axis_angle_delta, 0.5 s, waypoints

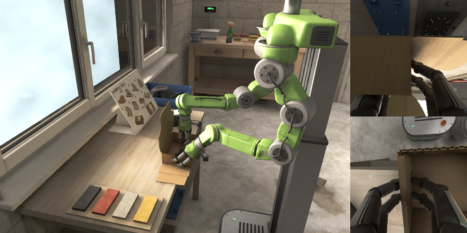R 462 -108 23, 0 -13 -99, 0 99 -13, 6, tips 18 -11 144, 18 11 144, -18 12 144, -18 -10 143. L 458 111 30, 69 0 -72, 0 100 0, 0, tips 19 6 147, 18 -9 146, -18 -9 146, -18 6 146. Base. Camera 190 1238 822, 22 -88 -43, -97 -24 0

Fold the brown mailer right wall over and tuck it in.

right position: 0.0 0.1 4.3; rotation: 1.00 -0.04 0.00 7.2; gripper: 1.6; thumb: 0.0 -0.7 0.1; index: 0.0 0.6 0.1; middle: 0.0 0.6 0.1; ring: 0.0 -0.7 0.1
left position: -0.1 0.3 3.1; rotation: -0.10 0.99 -0.08 12.5; gripper: 0.8; thumb: 0.0 0.7 0.0; index: 0.0 -0.6 0.0; middle: 0.0 -0.6 0.0; ring: 0.0 0.7 0.0
base: 0.0 0.0 0.0
